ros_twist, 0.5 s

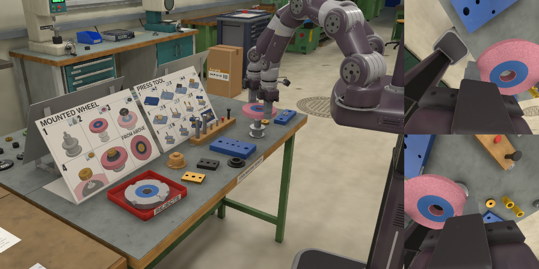R 508 -143 144, 2 0 -100, 65 -76 2, 0. L 399 -18 143, -3 3 -100, 64 -76 -4, 0. Base. Camera 41 1392 711, 39 -82 -42, -91 -42 0

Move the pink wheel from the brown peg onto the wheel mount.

right_twist: {linear: {x: 0.027, y: -0.057, z: -0.062}, angular: {x: 0.00, y: 0.00, z: 0.00}}
right_gripper: {position: 0.000}
left_twist: {linear: {x: 0.024, y: -0.059, z: -0.063}, angular: {x: 0.00, y: 0.00, z: 0.00}}
left_gripper: {position: 0.000}
cmd_vel: {linear: {x: 0.000, y: 0.000}, angular: {z: 0.000}}
